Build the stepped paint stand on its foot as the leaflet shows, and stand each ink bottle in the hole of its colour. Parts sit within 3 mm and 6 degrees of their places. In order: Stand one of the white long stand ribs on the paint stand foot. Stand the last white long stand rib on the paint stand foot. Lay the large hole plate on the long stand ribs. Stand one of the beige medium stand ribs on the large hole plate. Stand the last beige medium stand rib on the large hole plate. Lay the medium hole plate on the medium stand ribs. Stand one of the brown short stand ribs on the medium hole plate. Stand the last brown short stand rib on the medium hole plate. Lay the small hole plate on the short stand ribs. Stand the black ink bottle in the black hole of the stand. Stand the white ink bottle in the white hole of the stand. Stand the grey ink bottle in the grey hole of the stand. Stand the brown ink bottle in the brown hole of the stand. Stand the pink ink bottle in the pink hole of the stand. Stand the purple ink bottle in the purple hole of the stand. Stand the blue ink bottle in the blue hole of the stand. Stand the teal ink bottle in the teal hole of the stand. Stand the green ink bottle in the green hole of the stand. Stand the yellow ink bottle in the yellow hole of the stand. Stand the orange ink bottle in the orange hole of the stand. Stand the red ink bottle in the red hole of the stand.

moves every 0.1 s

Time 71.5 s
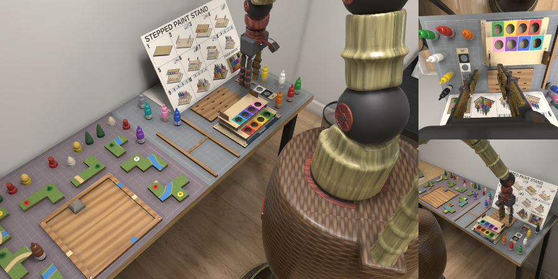C546 R537705519500600500434500425048e557553456

R529513541
R527519539
R522526530
R515531520501501500500
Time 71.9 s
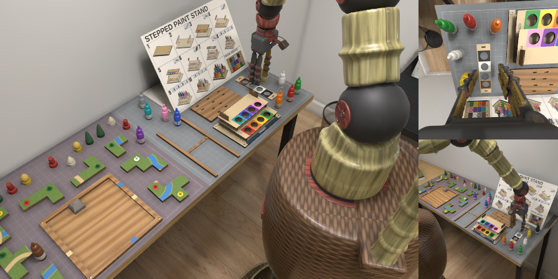C546 R548713536500600500434500425052e562565468

R508529509
R503521502
R500511498
R499505498
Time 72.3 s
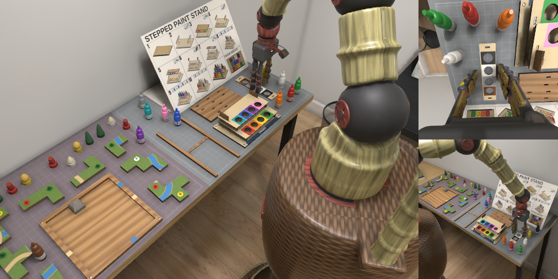C546 R550723538500600500433500426052e563572472

R500501499
hold
hold
hold
R500505498500500499500
